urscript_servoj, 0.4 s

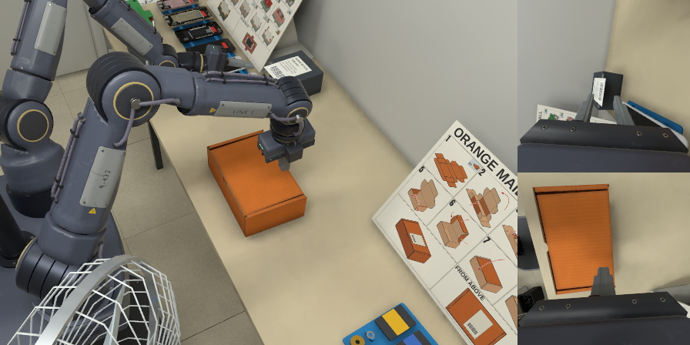R joints -42 47 -49 79 24 62 -95, 556 -101 135, 10 14 -99, 99 -3 10, 0. L joints 27 39 13 107 -35 -34 -90, 636 261 102, 92 -23 -31, -33 -7 -94, 36. Torso joints 450. Base. Camera 149 -735 977, 31 57 -76, 90 -44 3
servoj([-0.7413, 0.8215, -0.8541, 1.3845, 0.4159, 1.0878, -1.6500]) # right
rq_move(255) # right
servoj([0.4745, 0.6740, 0.2260, 1.8752, -0.6108, -0.6012, -1.5676]) # left
rq_move(172) # left
set_torso([0.450])
set_base([0.000, 0.000, 0.0000])

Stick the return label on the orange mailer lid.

servoj([-0.7437, 0.8200, -0.8554, 1.3883, 0.4155, 1.0845, -1.6496]) # right
rq_move(254) # right
servoj([0.4492, 0.7684, 0.1842, 1.7908, -0.5899, -0.6982, -1.6534]) # left
set_base([0.000, 0.000, -0.0002])
